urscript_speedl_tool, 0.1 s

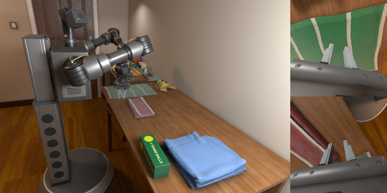R -142 521 1136, 0 100 0, -100 0 5, 29. L -133 521 1362, 0 100 0, -100 0 5, 29. Base. Camera 1353, 2 41 91, 100 -6 0

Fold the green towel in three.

speedl(in_tool([0.000, 0.000, 0.000, 0.00, 0.00, 0.00]), a=5) # right
rq_move(188) # right
speedl(in_tool([0.000, 0.000, 0.000, 0.00, 0.00, 0.00]), a=5) # left
rq_move(188) # left
set_base([0.001, 0.000, 0.02])
